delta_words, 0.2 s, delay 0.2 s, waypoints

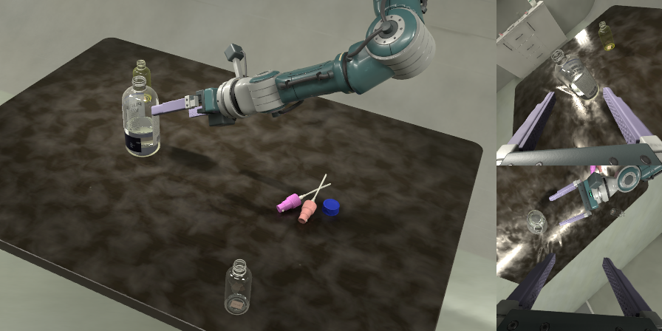R -142 360 949, 0 90 -44, 34 -42 -84, 80. L -96 620 938, -70 52 48, 70 40 59, 80. Camera 749, 4 62 78, 100 -6 0

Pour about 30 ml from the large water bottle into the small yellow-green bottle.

R up 1 tipaway 1 L left 8 down 14 away 14 tipaway 15 ccw 11 tipleft 3
